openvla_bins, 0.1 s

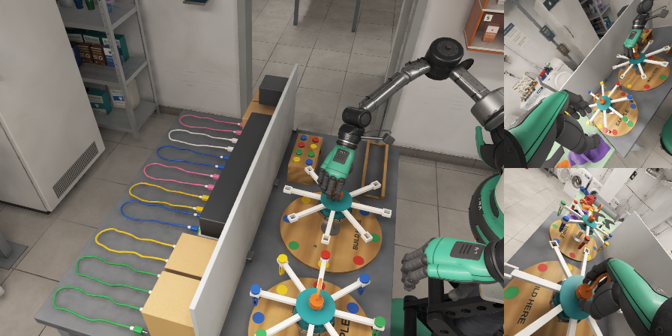R 248 70 1174, 0 75 66, -51 57 -65, 27, tips 13 25 124, 22 68 126, 3 66 125, -13 59 122, -27 62 110. L 307 192 677, 1 73 69, 79 41 -45, 46, tips 15 -16 125, 21 -77 126, 4 -77 125, -12 -78 122, -28 -80 109. Base. Camera 1023, -1 -73 -68

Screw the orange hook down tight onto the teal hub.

128 126 127 128 128 128 79 128 127 128 128 128 128 128 129 128 128 128 128 128 128 128 128 128 128 128 128 128 123 128 128 128 128 128 128 128 128 128 128 128 128 128 128 128 128 128 128
